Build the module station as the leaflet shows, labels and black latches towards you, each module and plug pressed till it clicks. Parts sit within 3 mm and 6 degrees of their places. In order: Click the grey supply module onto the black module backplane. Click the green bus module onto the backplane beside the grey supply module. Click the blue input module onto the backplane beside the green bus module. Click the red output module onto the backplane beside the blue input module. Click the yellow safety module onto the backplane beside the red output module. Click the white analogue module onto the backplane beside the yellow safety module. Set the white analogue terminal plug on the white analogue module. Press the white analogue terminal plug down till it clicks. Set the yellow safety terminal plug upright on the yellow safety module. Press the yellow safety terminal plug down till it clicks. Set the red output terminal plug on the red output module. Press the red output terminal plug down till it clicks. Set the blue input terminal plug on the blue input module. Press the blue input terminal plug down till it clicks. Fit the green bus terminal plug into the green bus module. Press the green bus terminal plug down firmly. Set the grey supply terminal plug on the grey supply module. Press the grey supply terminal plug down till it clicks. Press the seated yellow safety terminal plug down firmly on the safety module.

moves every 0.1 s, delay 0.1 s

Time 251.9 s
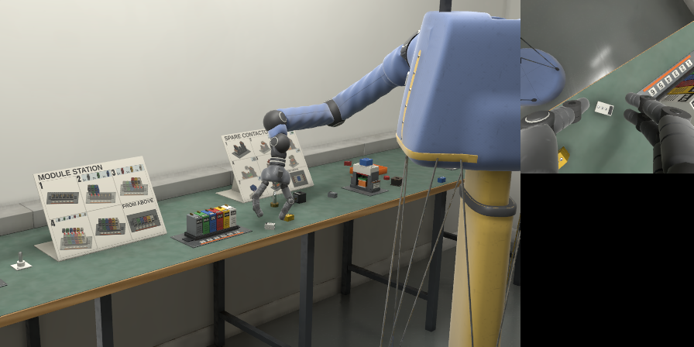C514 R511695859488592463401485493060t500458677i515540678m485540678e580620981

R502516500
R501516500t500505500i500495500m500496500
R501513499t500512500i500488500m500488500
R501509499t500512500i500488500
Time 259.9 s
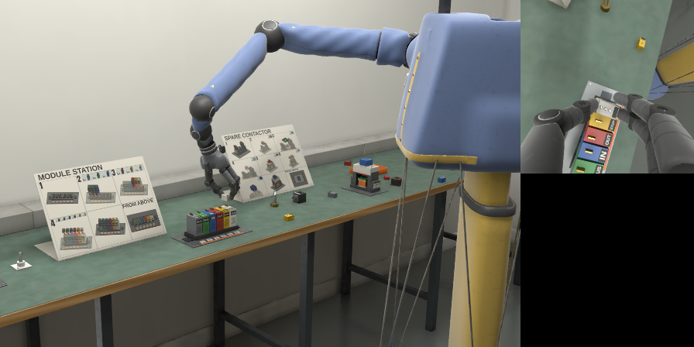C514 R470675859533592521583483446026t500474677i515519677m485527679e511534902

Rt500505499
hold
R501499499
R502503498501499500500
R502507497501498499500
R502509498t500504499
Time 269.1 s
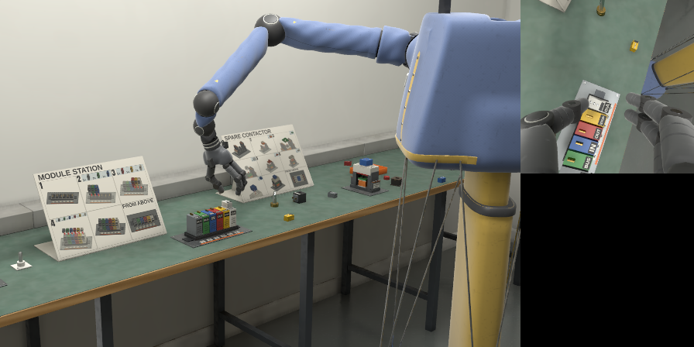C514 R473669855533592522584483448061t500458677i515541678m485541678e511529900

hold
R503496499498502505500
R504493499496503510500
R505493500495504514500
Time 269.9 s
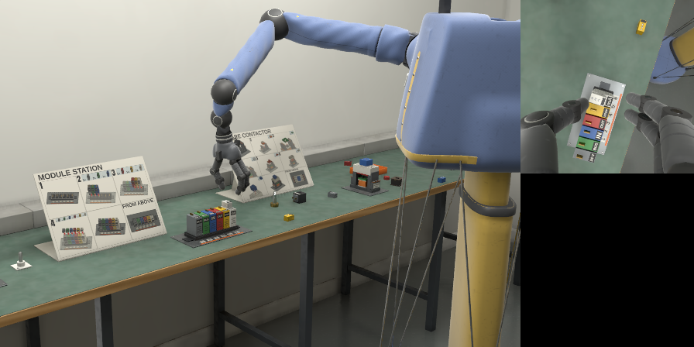C514 R475667854507599510580501440061t500458677i515541678m485541678e518524926

R506497496492507515500
R507497497492508514500e513503534
R507498497492509514500
R507499496492510513500
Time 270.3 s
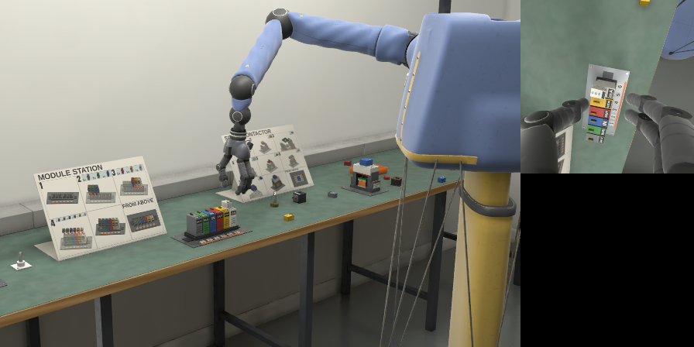C514 R476666853485599500571511430061t500458677i515541678m485541678e523525940

R508499496491510512500
R508499496491511511500
R508500496491513509500
R508501495490513507500
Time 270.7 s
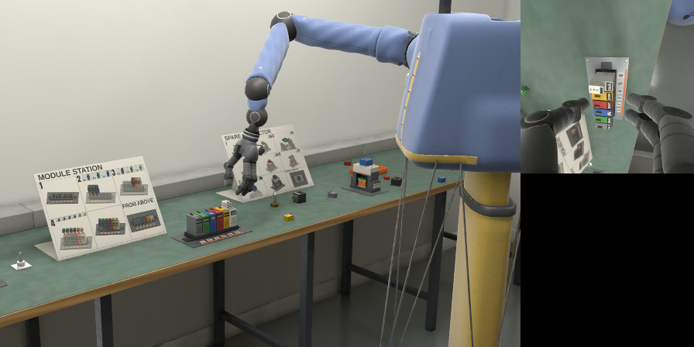C514 R479666851467594492556512418061t500458677i515541678m485541678e527531950

R508501494490514505500
R508502494490514503500e506514513
R507502494491513502500
R507502495493511500500
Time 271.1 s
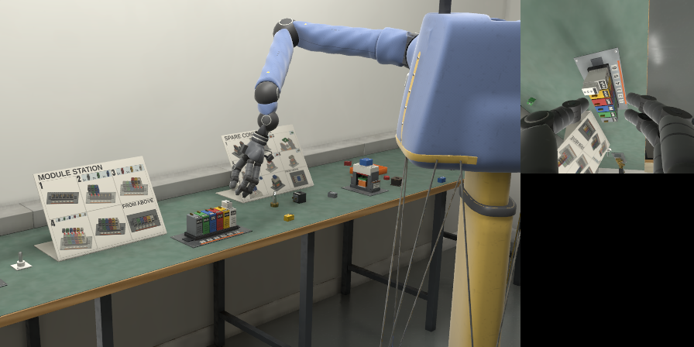C514 R481667849459590486536503407061t500458677i515541678m485541678e529536955

R505501497494508499500
R502499498
R502499499499501500500
hold
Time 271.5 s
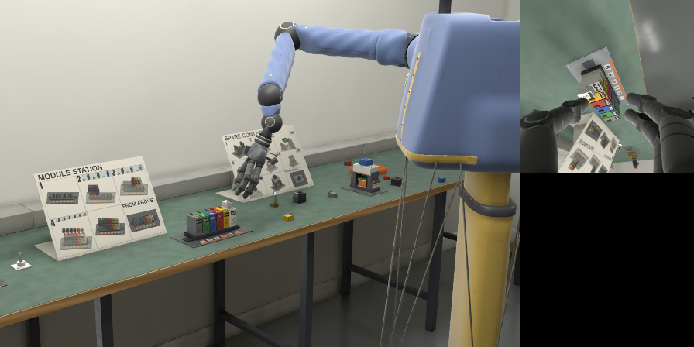C514 R483668848458589484527496404061t500458677i515541678m485541678e530539957

R501499498
hold
hold
hold
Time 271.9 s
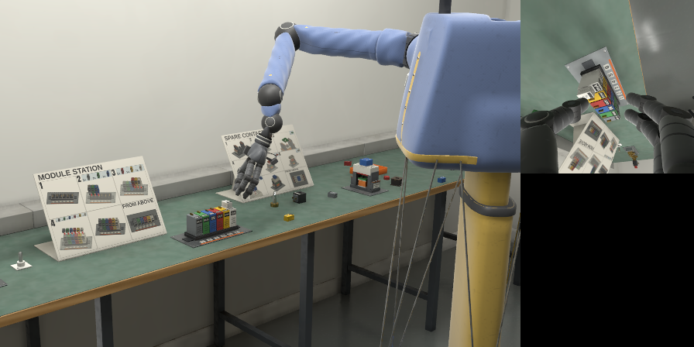C514 R483668848458589484526496404061t500458677i515541678m485541678e530539957

R502498499
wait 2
R501499498
hold
B499498500
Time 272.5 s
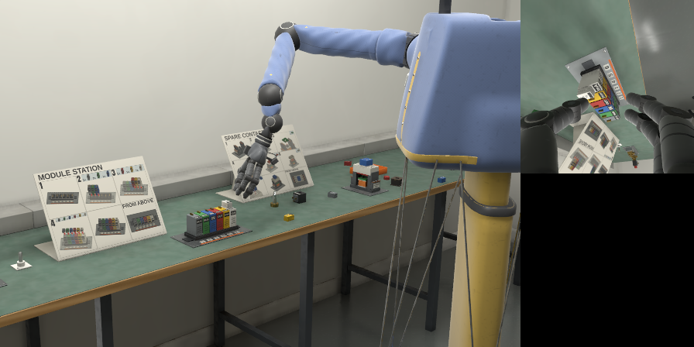C514 R483668848458589484527496404061t500458677i515541678m485541678e530539957

B494492500
B487482501
B480473501
B474466501
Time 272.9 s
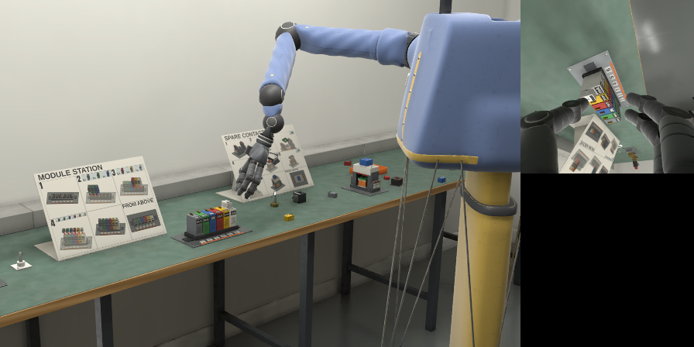C514 R488668854458589485527496404061t500458677i515541678m485541678e536538964

B470460500
B467456500
B466454501
B466453501
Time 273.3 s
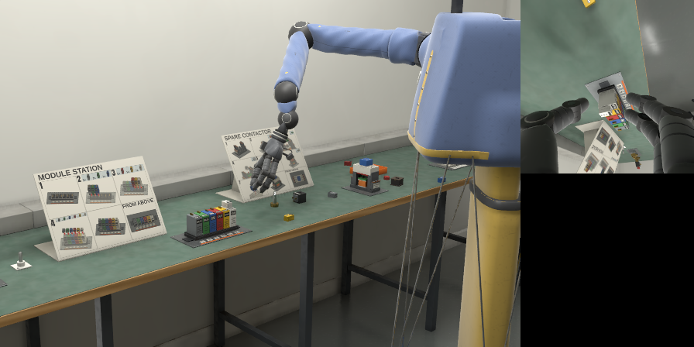C514 R502668870458589484527495404061t500458677i515541678m485541678e550539982

B467455500
B469459500
B474465500
B480472500
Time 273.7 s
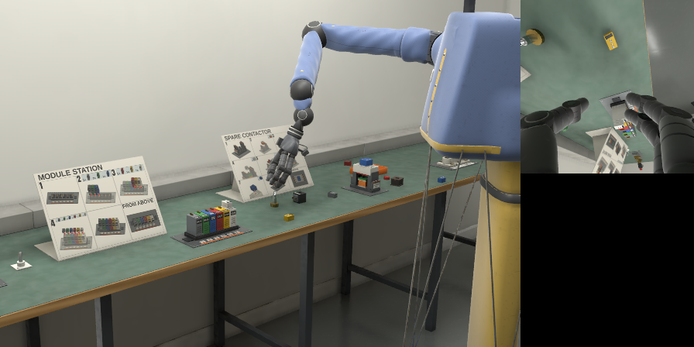C514 R518667890458589484527495404061t500458677i515541678m485541678e564539998

B486481500
B492490500
hold
hold
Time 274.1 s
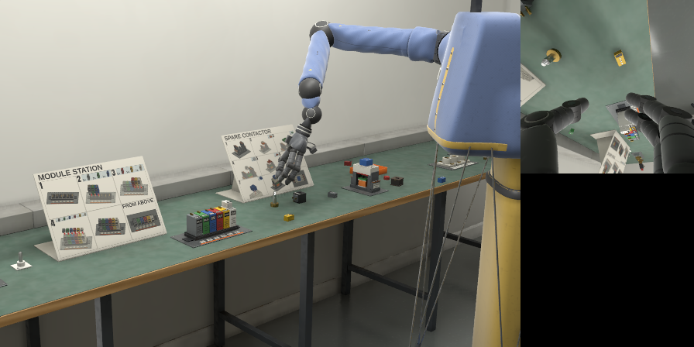C514 R522668895458589484527495404061t500458677i515541678m485541678e568539999

hold
hold
R503498501
R504500498497504499500
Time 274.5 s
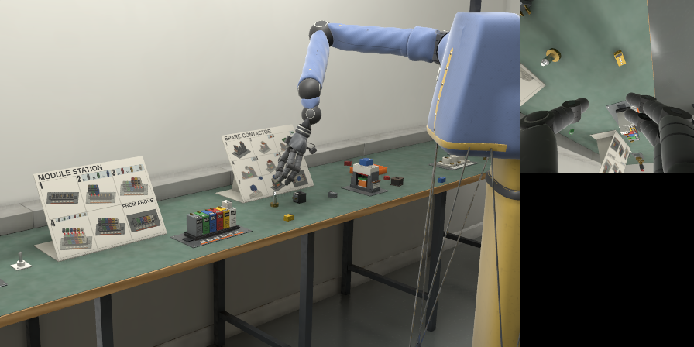C514 R522668895458589484527496404061t500458677i515541678m485541678e569539999

R505502495494508497500
R506503494493511495500
R506504494492513493500
R506505494491513491500
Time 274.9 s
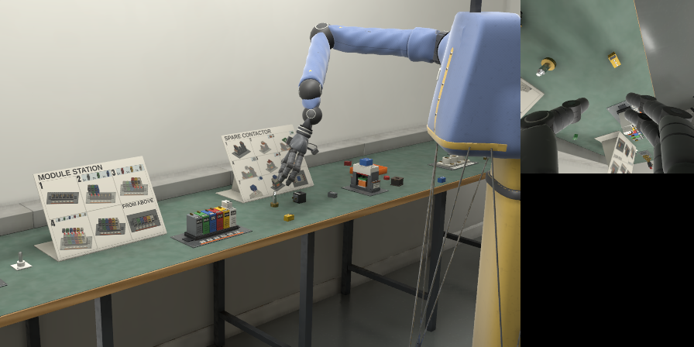C514 R524669893461590482514486402061t500458677i515541678m485541678e569543999

R506506495491512489500e504511509
R506506496491511487500e504508508
R505505496492510486500e504510508
R505506496493509485500e504513506
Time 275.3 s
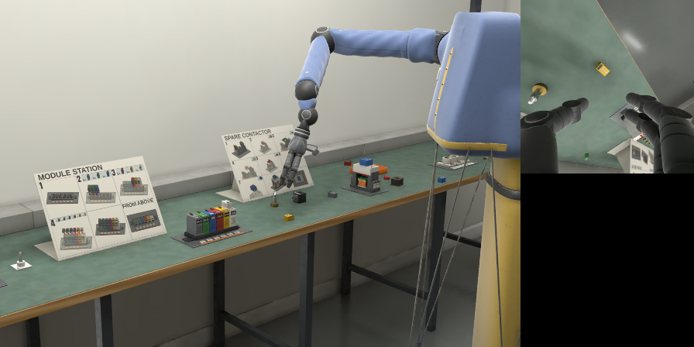C514 R526673891473593476492472404061t500458677i515541678m485541678e571547999

R504506495493508485500e503512504
R503508496494507484500e502513503
R503507497494506483500e501512501
R502507497494505483500e500512499
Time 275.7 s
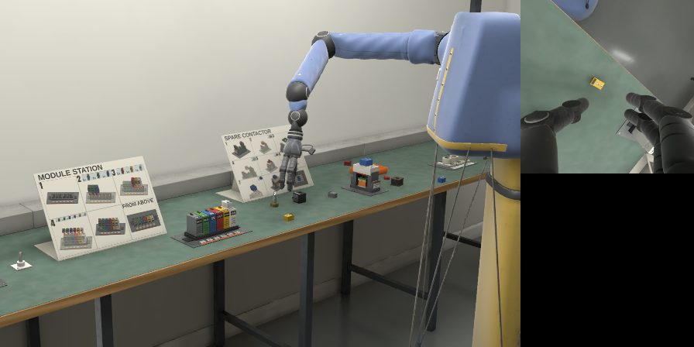C514 R528676889495594467471467410061t500458677i515541678m485541678e571551999

R502508498494504483500e499515497
R502509498494504483500e497516495
R503510497495504483500
R502510497495503483500
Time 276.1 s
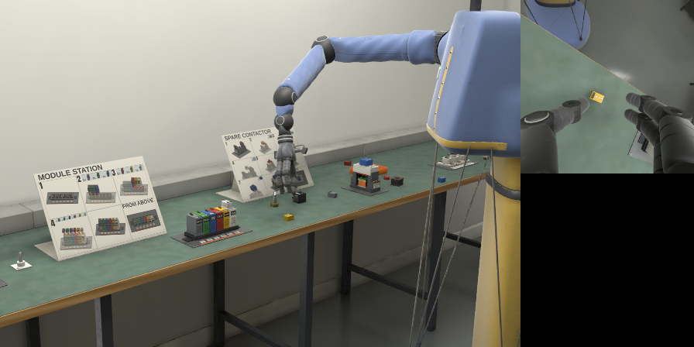C514 R529681889514590459458468415061t500458677i515541678m485541678e570558999

R501510497494502482500
R502516498495502482500
R502518498495502483500
R502521498496501487500
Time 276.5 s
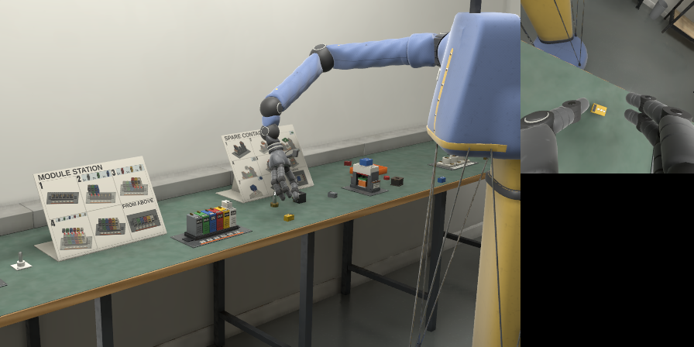C514 R530686888535580451447474419061t500458677i515541678m485541678e568567999

R501521499497501491500
R501512498
R502504499500500499500
hold
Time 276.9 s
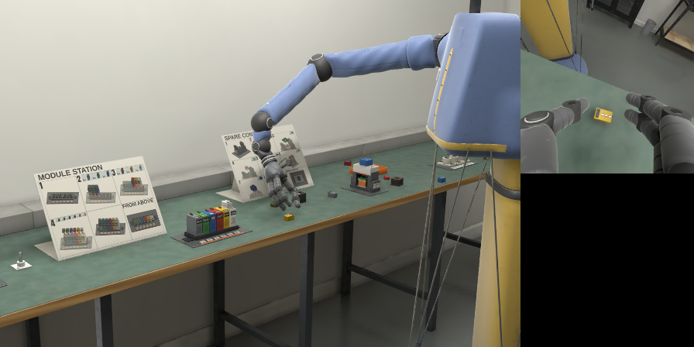C514 R530693888544573448444477421061t500458677i515541678m485541678e566573996

hold
hold
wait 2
R501498500
Re498497497
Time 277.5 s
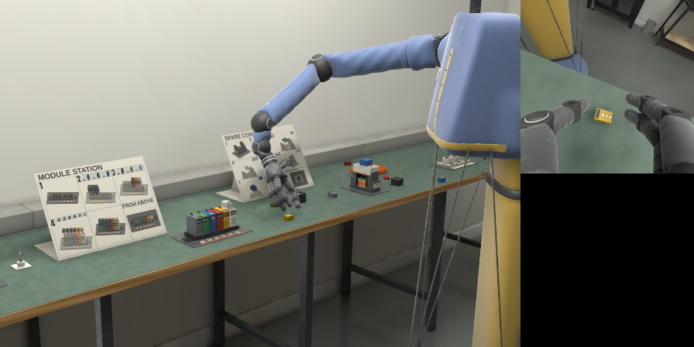C514 R530693888544573448444477420061t500458677i515541678m485541678e566573996

R501499500
hold
hold
hold
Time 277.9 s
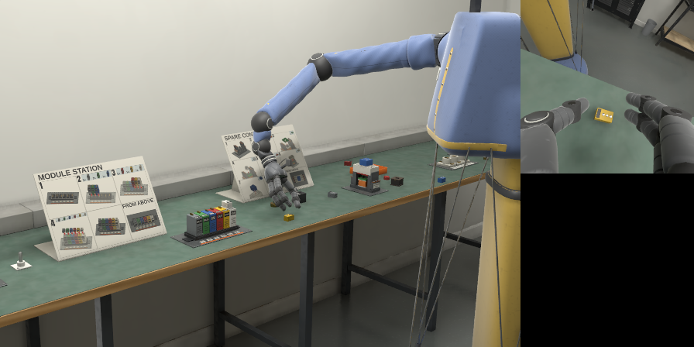C514 R531693888544573448444477420061t500458677i515541678m485541678e566572996

R499506499
R498514498501500500500
R499517498
R500517499t500504500i500496500m500496500
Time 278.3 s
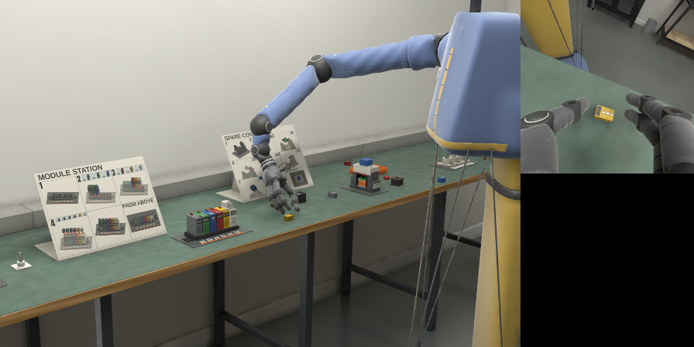C514 R530700888544573449444478420061t500458677i515540678m485541678e565575993

R501514500t500512500i500488500m500488500
R502509500t500512500i500488500m500488500
R502504499t500512500i500488500m500488500
Rt500504499i500497499m500497499
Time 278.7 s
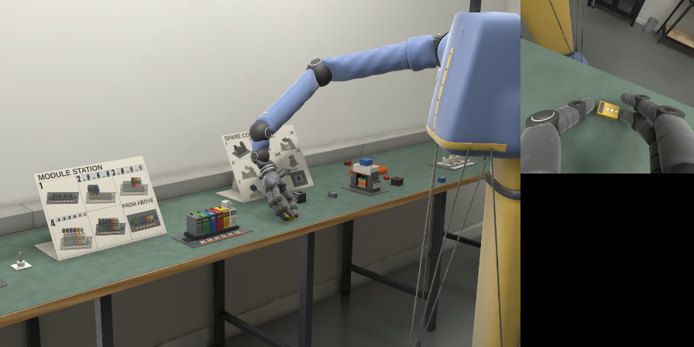C514 R530703888544573449444478420034t500471676i515527678m485528678e565578992

Rt500517494i500486496m500487496
Rt500532486i500475490m500475491
R501500499t500536483i500471489m500470489
Rt500526488i500485494m500472490
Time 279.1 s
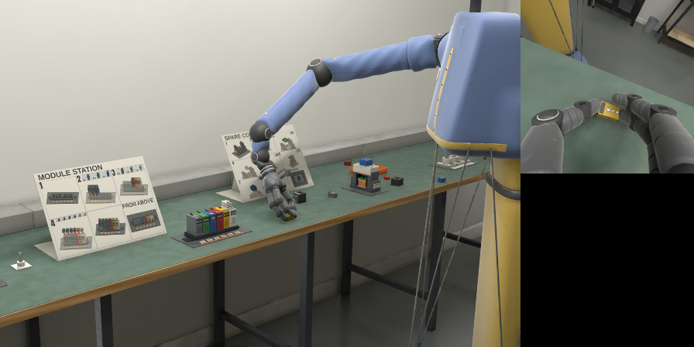C514 R530704888544574449444478420015t500481673i515506670m485530678e565578992

R501498499t500526488i500493498m500464486
R501493498t500522489i500500501m500466487
R501486498t500521491m500466488
R501478499t500516495i500504503m500470491
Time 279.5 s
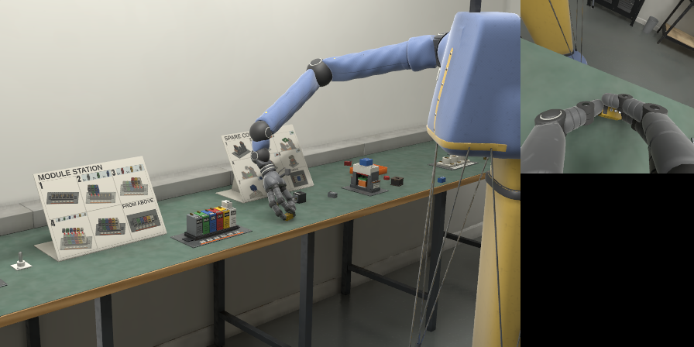C514 R530701888544574449444478420011t500483673i515501669m485532679e565577993

R502472500t500510497i500507504m500474493e499484506
R501471500t500505499i500510505m500479494e500483506
R501475499t500501500i500512505m500484496e499487503
R501485498t500498500i500513504m500488497
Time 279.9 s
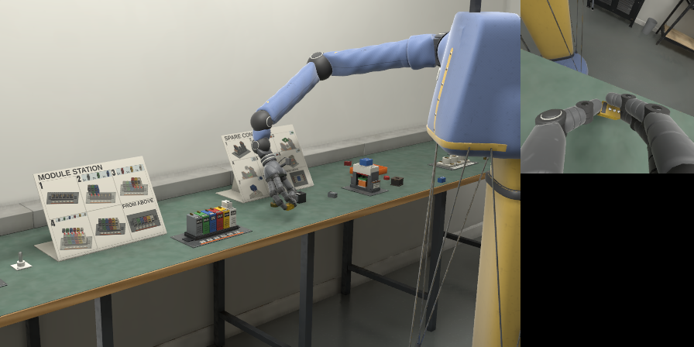C514 R530689888544574449444478420021t500477676i515512675m485529679e566570996

Rt500499500i500510503m500491498
R501499499m500491498
Rt500505499i500501501m500491498
R501497499t500509497i500497499m500489496
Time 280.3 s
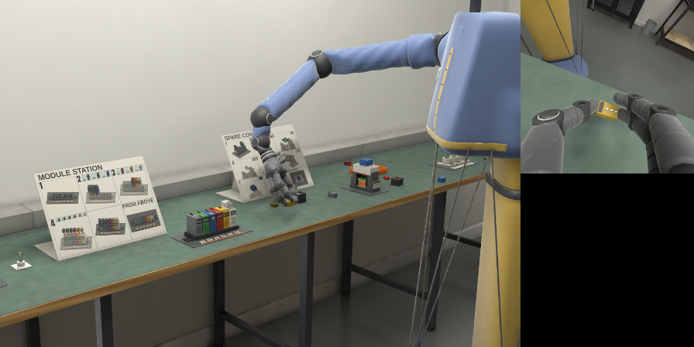C514 R530689888544574449444478420026t500474676i515519677m485526678e566569996

R500489498502502504500t500510497
R498481497504504508500i500497499m500489497
R497480496506506511500t500508498
R496484494506508514500m500488497
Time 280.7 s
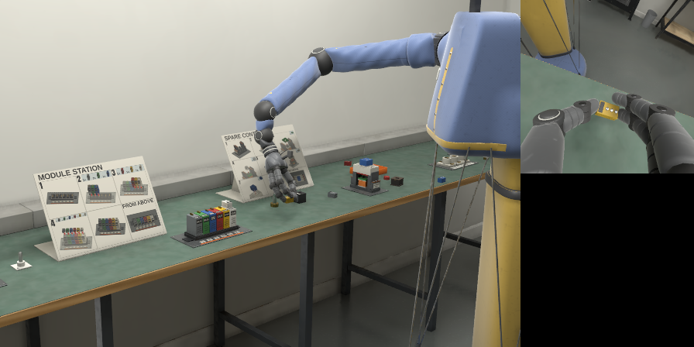C514 R528683887533580451442477422024t500476676i515516676m485527678e568565999

R496487494506509515500t500507498
R495488494506509514500
R493489493506509514500t500506498i500502500m500489497e505491509
R494491493505510514500t500505499i500502501m500490497e503493506
